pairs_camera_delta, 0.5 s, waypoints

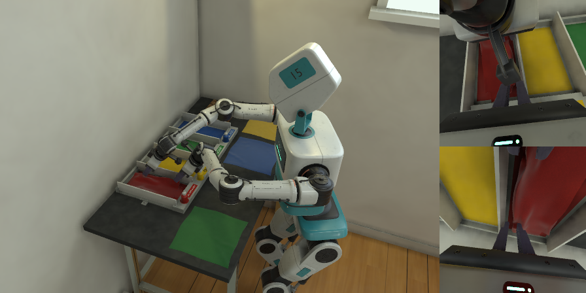R -347 118 1833, -48 49 73, -38 63 -67, 22. L -194 145 1776, -52 50 69, 38 -59 72, 16. Base. Camera 2058, 1 -80 -60

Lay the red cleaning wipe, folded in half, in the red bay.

R: position x=-1 y=+14 z=+7 | L: position x=-3 y=+11 z=+5 | base forward=+0 left=+0 turn_left=+0.0
